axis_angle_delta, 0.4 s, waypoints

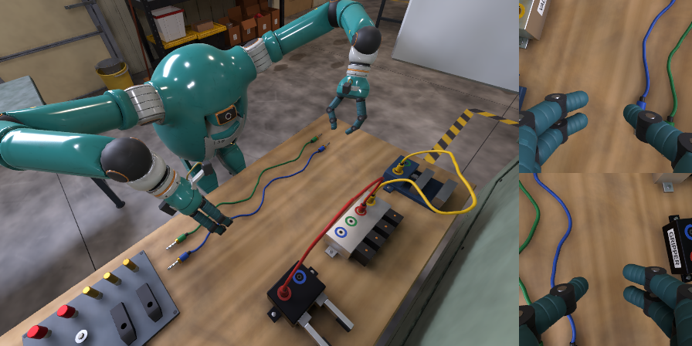R 501 -276 127, 28 37 -88, 96 -13 25, 32, tips 0 -25 146, 12 24 146, -12 24 147. L 513 193 125, 16 -39 -91, -98 -17 -10, 32, tips 0 25 145, 12 -24 147, -12 -24 147. Base. Camera 787 -375 586, -52 42 -75, 68 73 -6

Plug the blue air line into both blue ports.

right position: -3.3 -7.9 -2.2; rotation: -0.85 0.50 0.14 26.7; gripper: 3.2; thumb: 0.0 -0.1 -0.1; index: 0.0 0.0 0.0; middle: 0.0 0.1 0.0
left position: -3.8 -1.2 -2.5; rotation: 0.92 0.20 -0.35 23.8; gripper: 3.3; thumb: 0.0 0.1 0.1; index: 0.0 0.0 0.0; middle: 0.0 0.0 0.0
base: 0.0 0.0 0.0
